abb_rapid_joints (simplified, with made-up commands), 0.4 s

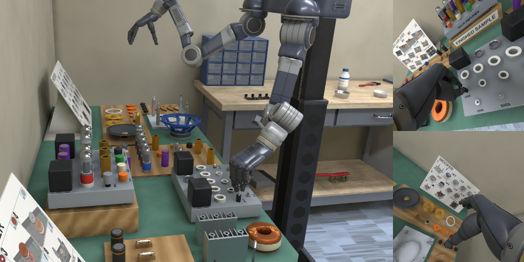R joints 11 63 24 89 -4 -115 -32, 541 -376 375, 0 0 -100, 100 0 0, 96, tips 15 -12 123, 21 106 124, 4 106 125, -13 107 122, -28 104 102. L joints 43 21 25 85 24 -83 -57, 376 540 86, 3 0 -100, -98 -17 -3, 0, tips 15 -40 125, 16 -57 126, 6 -44 65, -10 -42 57, -22 -41 52. Torso joints 695. Base. Camera 774 1481 595, -25 -91 -33, -97 25 6
T_ROB_R: MoveAbsJ [11.0,62.5,23.5,88.9,-4.4,-115.3,-31.8], v10, fine, tool0;
T_ROB_R: g_MoveTo 96.0;
T_ROB_R: Set_thumb [15.0,-12.0,123.1];
T_ROB_R: Set_index [21.1,105.6,124.2];
T_ROB_R: Set_middle [4.0,106.3,125.3];
T_ROB_R: Set_ring [-12.5,106.7,121.6];
T_ROB_R: Set_little [-28.1,104.4,102.2];
T_ROB_L: MoveAbsJ [42.9,21.1,25.0,84.6,23.5,-82.5,-56.7], v10, fine, tool0;
T_ROB_L: g_MoveTo 0.0;
T_ROB_L: Set_thumb [15.4,-39.9,124.6];
T_ROB_L: Set_index [15.9,-56.5,126.2];
T_ROB_L: Set_middle [6.4,-43.9,64.7];
T_ROB_L: Set_ring [-10.3,-42.5,57.5];
T_ROB_L: Set_little [-21.8,-41.3,51.9];
Set_torso [694.8];
Set_base [0.0,0.0,0.0];

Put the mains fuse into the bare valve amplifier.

T_ROB_R: Set_thumb [14.9,-12.0,123.1];
T_ROB_L: MoveAbsJ [43.2,20.6,25.1,83.0,24.6,-81.1,-59.0], v30, fine, tool0;
T_ROB_L: g_MoveTo 0.6;
T_ROB_L: Set_thumb [15.4,-38.8,124.6];
T_ROB_L: Set_index [15.9,-57.6,126.2];
T_ROB_L: Set_middle [6.4,-44.0,64.6];
T_ROB_L: Set_ring [-10.6,-41.9,57.4];
T_ROB_L: Set_little [-21.2,-40.5,52.4];
Set_base [-0.1,0.1,0.0];
